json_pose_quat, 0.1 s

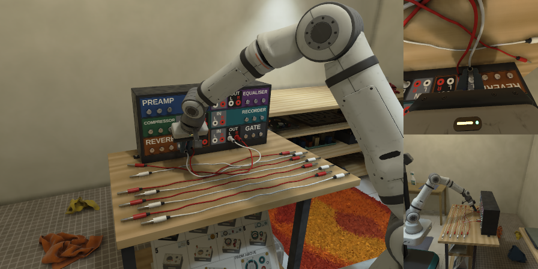R 657 307 60, 54 4 -84, -7 100 1, 12. Base. Camera -156 487 422, 90 -27 -35, -29 -96 -1
{"arm": {"position": [0.657, 0.307, 0.060], "rotation": [0.280, -0.034, 0.959, 0.013], "gripper": 0.012}, "base": [0.000, 0.000, 0.000]}

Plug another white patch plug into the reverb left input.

{"arm": {"position": [0.660, 0.308, 0.060], "rotation": [0.282, -0.033, 0.959, 0.014], "gripper": 0.000}}
